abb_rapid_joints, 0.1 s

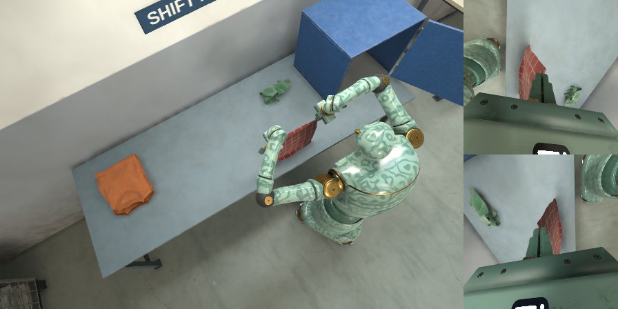R joints 126 4 -79 96 144 -124 46, 426 52 307, 24 1 -97, -97 -1 -24, 2. L joints 143 75 -97 119 152 -129 2, 423 360 310, 25 -1 -97, 97 2 25, 2. Torso joints 243. Base. Camera -42 685 1547, 39 -9 -92, -47 -88 -11
T_ROB_R: MoveAbsJ [126.0,3.9,-79.5,95.6,144.3,-123.7,45.9], vmax, fine, tool0;
T_ROB_R: g_MoveTo 2.1;
T_ROB_L: MoveAbsJ [142.9,75.5,-97.2,118.7,151.5,-128.8,2.1], vmax, fine, tool0;
T_ROB_L: g_MoveTo 2.1;
Set_torso [243.5];
Set_base [0.0,0.0,0.0];

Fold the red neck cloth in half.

T_ROB_R: MoveAbsJ [122.3,3.9,-79.9,94.5,140.4,-123.4,43.4], vmax, fine, tool0;
T_ROB_R: g_MoveTo 0.9;
T_ROB_L: MoveAbsJ [138.4,74.9,-96.9,117.8,145.6,-124.1,-1.8], vmax, fine, tool0;
T_ROB_L: g_MoveTo 0.0;
